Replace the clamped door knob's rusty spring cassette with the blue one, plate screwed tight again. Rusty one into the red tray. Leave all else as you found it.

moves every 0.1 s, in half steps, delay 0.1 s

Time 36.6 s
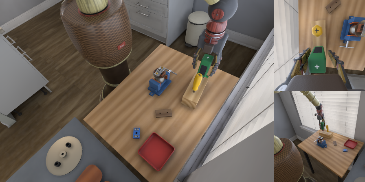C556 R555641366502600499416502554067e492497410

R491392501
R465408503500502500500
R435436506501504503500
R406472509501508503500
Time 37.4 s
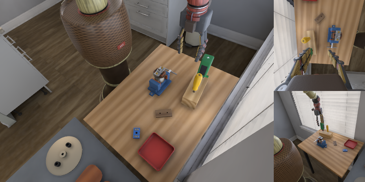C556 R533620368502600499419502558067e474478417

R401552512501508503500
R408550510501508503500
R417544508501508503500
R439532507
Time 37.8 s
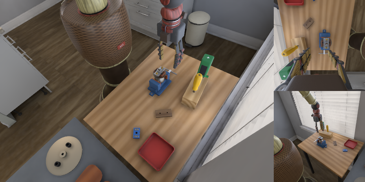C556 R514630371501600499422501563067e468478415

R462518506500504500500
R482506503
R491500501
hold
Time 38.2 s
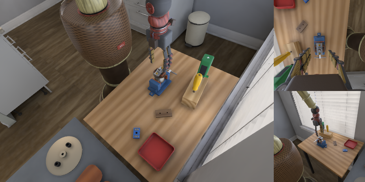C556 R505636372501600500424500565067e466479414

hold
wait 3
R499498502
hold
hold
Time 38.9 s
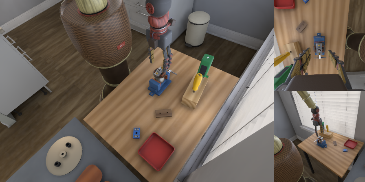C556 R505636372500600500424500565067e466479414

hold
R497508501
R497522501
R497536501
R500542500
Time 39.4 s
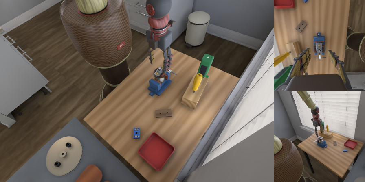C556 R505638372500600500424500565067e467480413

R500540500
R497532501
R496524501
R496518501500498500474
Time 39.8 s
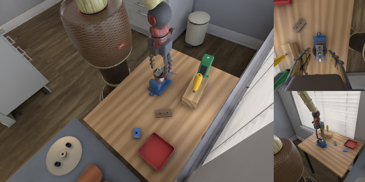C556 R506647372500600500424500565067e470486409

R497510501
R498502499500500500500
hold
R497498501
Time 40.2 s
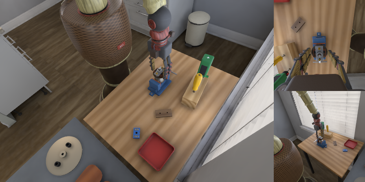C556 R506650372500600500424500565067e472488408

hold
hold
hold
hold
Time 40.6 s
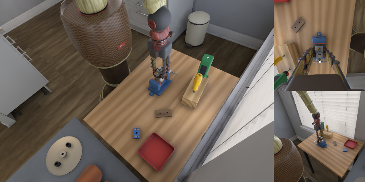C556 R506650372500600500424500565049e472488408

hold
R497490501500500500490
R497482501
R498476499
R498474499
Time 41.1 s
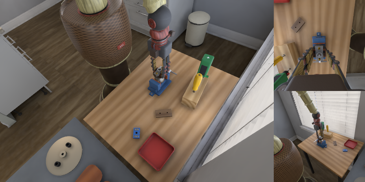C556 R505648372500600500424500565049e471487408

R498468499
R498460499
R497452497
R496452492
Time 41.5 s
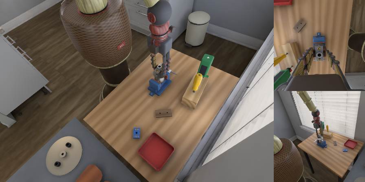C556 R506643372500600500424500565049e469483411

R494468473
R494486449
R490508427
R488518414
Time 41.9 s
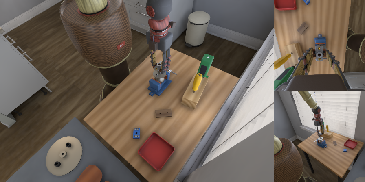C556 R505636369500600500424500565049e466481410

R486528409
R486528409
R486528409
R486528409
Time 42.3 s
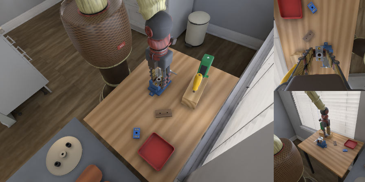C556 R503641351500600501424499565049e466488399

R488528410
R488530410
R490528410
R487530411
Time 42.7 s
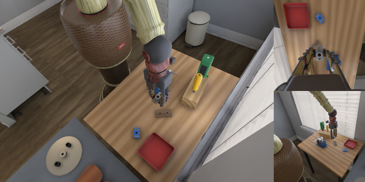C556 R500648330500600501424499565049e466498387

R488528410
R487528411
R490528410
R491530413
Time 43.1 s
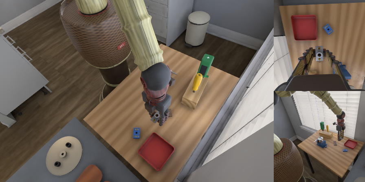C556 R498655311500600501424499565049e465510376

R490528410
R490528415
R492524423
R492522441
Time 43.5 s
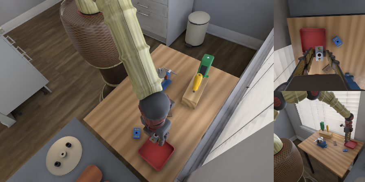C556 R496662293500600501424499565049e463525366

R496516463
R498512487
R501506498
hold
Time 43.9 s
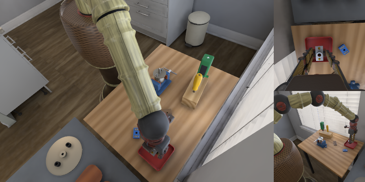C556 R494667283500600501424499565049e462534362

hold
hold
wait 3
R502494507
hold
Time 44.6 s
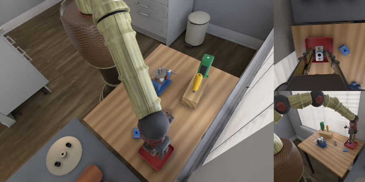C556 R494667283500600500424500565049e463535362

hold
hold
hold
R499504504
R497514503
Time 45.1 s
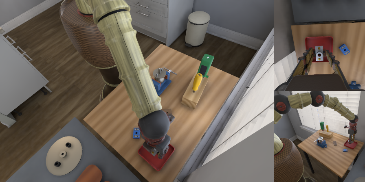C556 R495667284500600500424500565049e463534362

R497528503
R499534502
R501532503
R501522503
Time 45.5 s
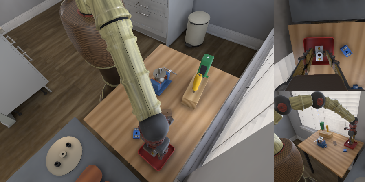C556 R494673284500600501424499565049e463539361

R499510502
R499506504498500499513
R499502504
R499502504
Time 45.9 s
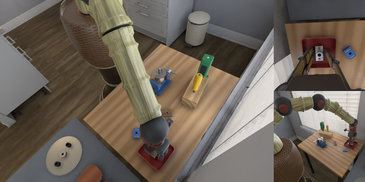C556 R495676283500600500424500565049e463542361

hold
hold
hold
hold
